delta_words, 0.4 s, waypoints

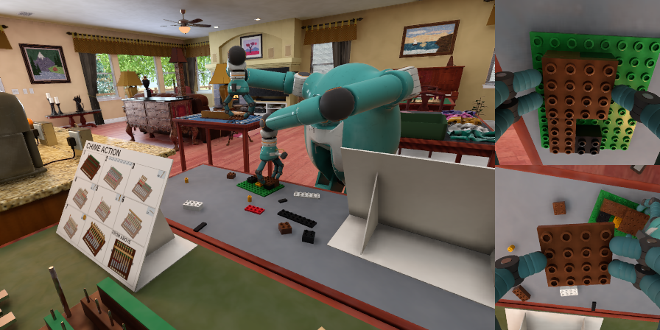R -40 153 1056, -1 100 0, 92 1 -40, 52, tips 0 -35 133, 12 34 135, -12 34 135. L 76 399 946, -1 100 0, -72 -1 -70, 61, tips 0 39 138, 12 -39 139, -12 -39 139. Base. Camera 436, -1 33 94, 100 4 0

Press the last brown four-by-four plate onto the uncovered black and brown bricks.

R right 3 down 10 near 3 ccw 3 close 15t500505498i500496499m500497499 L right 1 up 8 tipaway 0 close 5t500498498i500505494m500505494 B500500500
